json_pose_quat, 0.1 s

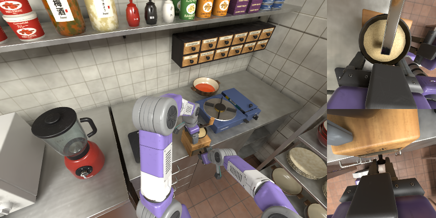R 360 353 34, 3 50 -86, 100 -5 0, 23. L 327 446 124, 18 -1 -98, -5 -100 0, 80. Camera 1 74 802, 28 65 -71, 92 -39 0
{"right": {"position": [0.360, 0.353, 0.034], "rotation": [0.179, -0.699, -0.666, -0.190], "gripper": 0.023}, "left": {"position": [0.327, 0.446, 0.124], "rotation": [0.002, 0.996, -0.023, 0.089], "gripper": 0.080}}

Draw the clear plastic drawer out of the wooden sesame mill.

{"right": {"position": [0.359, 0.337, 0.034], "rotation": [0.178, -0.699, -0.666, -0.189], "gripper": 0.000}, "left": {"position": [0.327, 0.446, 0.120], "rotation": [0.002, 0.996, -0.024, 0.088], "gripper": 0.073}}
